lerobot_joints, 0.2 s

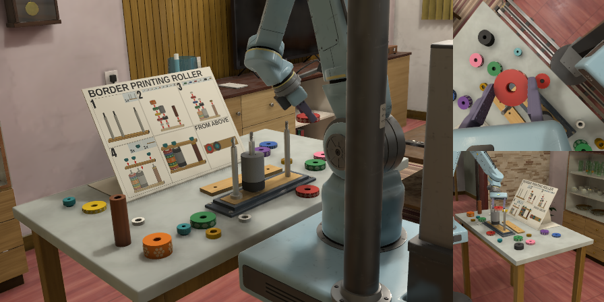R joints 11 13 -6 133 -59 62 -58, 326 -187 189, -32 -48 -82, -83 55 0, 55. Torso joints 498. Base. Camera -436 779 489, 71 -64 -30, -68 -73 -5
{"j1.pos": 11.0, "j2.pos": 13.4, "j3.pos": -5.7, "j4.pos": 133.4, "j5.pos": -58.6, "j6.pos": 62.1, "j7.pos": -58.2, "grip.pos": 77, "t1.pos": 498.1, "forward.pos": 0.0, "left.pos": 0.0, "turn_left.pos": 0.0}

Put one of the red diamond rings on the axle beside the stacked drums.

{"j1.pos": 5.4, "j2.pos": 12.5, "j3.pos": -1.9, "j4.pos": 132.2, "j5.pos": -55.2, "j6.pos": 69.3, "j7.pos": -56.5, "grip.pos": 71, "t1.pos": 498.1, "forward.pos": 0.0, "left.pos": 0.1, "turn_left.pos": 0.0}
